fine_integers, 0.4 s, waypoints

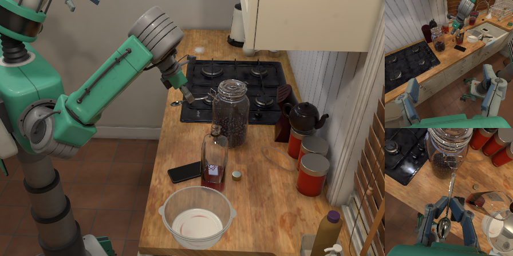R 521 -191 254, 42 -19 -89, -30 -95 6, 6. L 399 298 472, 27 -79 -56, -91 -39 12, 116. Base. Camera -172 -1115 996, 48 63 -60, 79 -61 -1
52120,-19103,25358,29026,-4253,6954,605,39928,29804,47223,19982,-12202,9557,11600,0,0,0

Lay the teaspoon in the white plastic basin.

44607,-31118,30295,29293,-3772,6900,0,39907,29669,47266,20001,-12216,9550,11600,-3,-12,2
